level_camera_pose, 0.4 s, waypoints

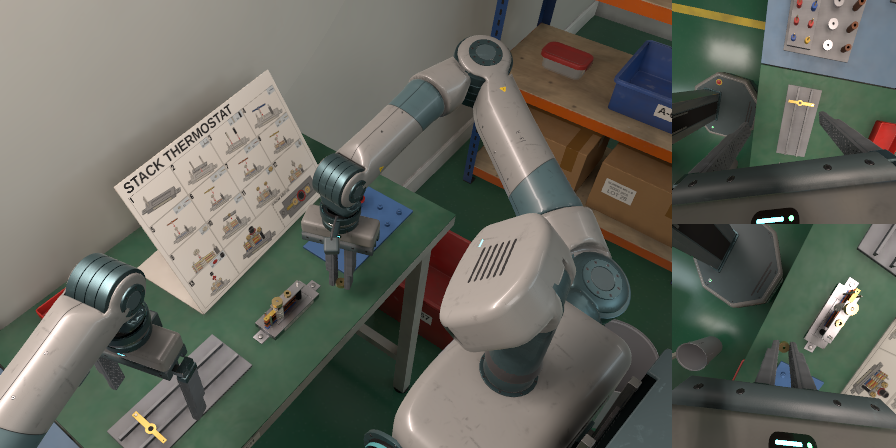R 1 964 727, 0 100 -1, -95 0 31, 18. L -271 855 438, 0 100 0, -94 0 35, 128. Base. Camera 1026, -1 74 67, 100 1 0
R500741432500600499405500531018 L432714359500600500406500535128 B500500500

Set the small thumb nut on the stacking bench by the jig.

R500750432500600499418501557010
